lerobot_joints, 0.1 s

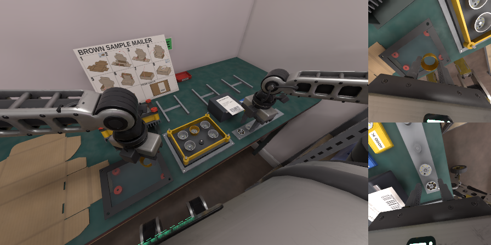R joints 67 92 -86 118 -98 73 -64, 313 -412 49, 0 0 -100, -100 -2 0, 42. L joints 91 19 -99 120 87 -82 63, 300 16 103, 0 0 -100, -62 -78 0, 40. Torso joints 354. Base. Head -23 50. Camera 111 -30 463, 59 -25 -77, -39 -92 0
{"right_j1.pos": 67.5, "right_j2.pos": 91.8, "right_j3.pos": -86.4, "right_j4.pos": 117.8, "right_j5.pos": -98.2, "right_j6.pos": 73.2, "right_j7.pos": -64.1, "right_grip.pos": 38, "left_j1.pos": 91.4, "left_j2.pos": 18.8, "left_j3.pos": -98.7, "left_j4.pos": 120.3, "left_j5.pos": 87.0, "left_j6.pos": -82.2, "left_j7.pos": 63.2, "left_grip.pos": 37, "t1.pos": 353.9, "forward.pos": 0.0, "left.pos": 0.0, "turn_left.pos": 0.0, "pan.pos": -22.7, "tilt.pos": 49.9}

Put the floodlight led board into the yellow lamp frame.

{"right_j1.pos": 66.3, "right_j2.pos": 92.6, "right_j3.pos": -85.1, "right_j4.pos": 115.9, "right_j5.pos": -97.2, "right_j6.pos": 72.7, "right_j7.pos": -37.9, "right_grip.pos": 38, "left_j1.pos": 91.4, "left_j2.pos": 18.8, "left_j3.pos": -98.7, "left_j4.pos": 120.3, "left_j5.pos": 87.0, "left_j6.pos": -82.2, "left_j7.pos": 63.2, "left_grip.pos": 36, "t1.pos": 353.9, "forward.pos": -0.1, "left.pos": 0.0, "turn_left.pos": 0.0, "pan.pos": -22.6, "tilt.pos": 49.9}
